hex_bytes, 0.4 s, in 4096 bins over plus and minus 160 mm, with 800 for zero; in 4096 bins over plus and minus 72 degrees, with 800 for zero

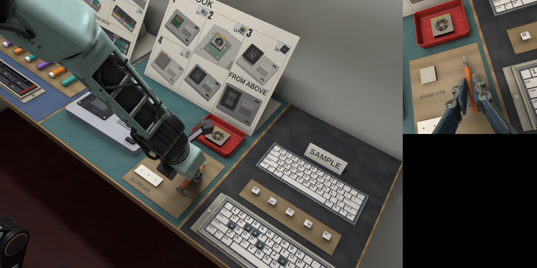R 43 697 518, 26 90 36, 80 0 -60, 12. Base. Camera 739, 7 73 68, 100 -9 0

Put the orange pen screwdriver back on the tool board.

7C980881D7FA85A803EFB800800800
